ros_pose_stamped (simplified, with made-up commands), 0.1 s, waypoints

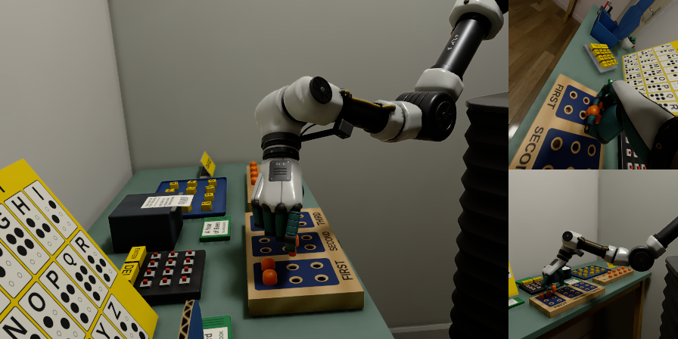R 602 -117 67, 0 -1 -100, 63 78 -1, 8, tips 18 31 106, 18 62 108, 7 45 64, -10 42 57, -21 41 53. Base. Camera 945 370 365, -49 -83 -27, -85 52 -6
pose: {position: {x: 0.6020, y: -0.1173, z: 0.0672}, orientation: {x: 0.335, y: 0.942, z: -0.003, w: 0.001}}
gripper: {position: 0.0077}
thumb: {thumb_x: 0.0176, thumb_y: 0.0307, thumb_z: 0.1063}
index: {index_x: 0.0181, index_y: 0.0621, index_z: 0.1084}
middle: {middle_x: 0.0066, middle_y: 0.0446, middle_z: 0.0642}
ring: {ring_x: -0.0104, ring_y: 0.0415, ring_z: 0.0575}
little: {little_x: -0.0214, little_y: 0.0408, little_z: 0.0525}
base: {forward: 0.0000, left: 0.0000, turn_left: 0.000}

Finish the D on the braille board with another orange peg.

pose: {position: {x: 0.6022, y: -0.1176, z: 0.0545}, orientation: {x: 0.335, y: 0.942, z: -0.003, w: 0.000}}
gripper: {position: 0.0000}
thumb: {thumb_x: 0.0182, thumb_y: 0.0320, thumb_z: 0.1048}
index: {index_x: 0.0189, index_y: 0.0571, index_z: 0.1063}
middle: {middle_x: 0.0066, middle_y: 0.0448, middle_z: 0.0649}
ring: {ring_x: -0.0098, ring_y: 0.0411, ring_z: 0.0575}
little: {little_x: -0.0208, little_y: 0.0408, little_z: 0.0527}
base: {forward: -0.0001, left: 0.0000, turn_left: 0.000}
